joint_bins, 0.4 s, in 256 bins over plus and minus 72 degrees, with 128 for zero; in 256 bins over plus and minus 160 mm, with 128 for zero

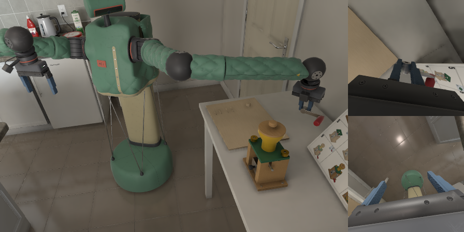R joints 113 29 -87 103 -68 98 -104, 684 1 361, 0 0 -100, 0 -100 0, 110. L joints 105 29 91 76 67 76 -133, 392 1056 172, -18 11 -98, 50 87 0, 23. Torso joints 600. Base. Camera 1397 777 824, -77 -25 -58, -25 97 -8

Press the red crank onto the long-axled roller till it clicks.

128 128 128 128 128 128 128 255 129 125 123 112 124 145 165 23 128 128 128 128
